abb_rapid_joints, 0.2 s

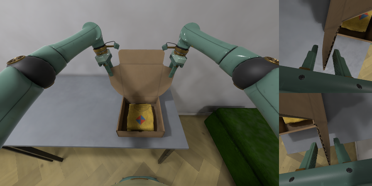R joints 96 21 -81 47 132 -114 -24, 621 -187 301, -2 19 -98, 100 -2 -2, 38. L joints 96 16 -79 39 132 -115 -29, 631 170 303, -2 -22 -98, -100 1 2, 35. Torso joints 380. Base. Head 0 45. Camera 133 0 619, 71 0 -71, 0 -100 0
T_ROB_R: MoveAbsJ [96.2,20.8,-81.1,47.1,132.4,-114.3,-24.3], vmax, fine, tool0;
T_ROB_R: g_MoveTo 37.6;
T_ROB_L: MoveAbsJ [96.1,16.1,-79.2,39.3,132.3,-114.9,-28.5], vmax, fine, tool0;
T_ROB_L: g_MoveTo 35.0;
Set_torso [380.1];
Set_base [0.0,0.0,0.0];
Set_head [0.0,45.0];

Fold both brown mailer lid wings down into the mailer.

T_ROB_R: MoveAbsJ [96.2,20.5,-81.0,46.4,132.7,-114.7,-24.4], vmax, fine, tool0;
T_ROB_R: g_MoveTo 36.1;
T_ROB_L: MoveAbsJ [96.1,16.0,-79.3,39.5,132.2,-114.8,-28.4], vmax, fine, tool0;
T_ROB_L: g_MoveTo 33.5;
